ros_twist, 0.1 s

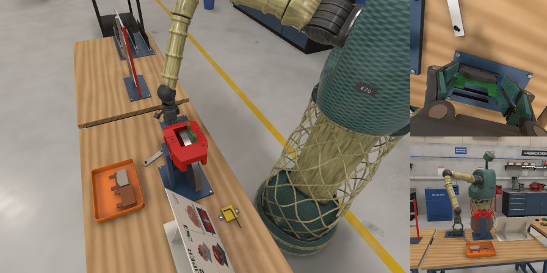R 465 -694 87, 0 0 -100, -41 -91 0, 88. Base. Camera 986 34 944, -51 -47 -72, -68 73 1

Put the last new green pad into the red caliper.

twist: {linear: {x: -0.003, y: -0.003, z: 0.038}, angular: {x: 0.00, y: 0.00, z: 0.00}}
gripper: {position: 0.078}
cmd_vel: {linear: {x: 0.000, y: 0.000}, angular: {z: 0.00}}
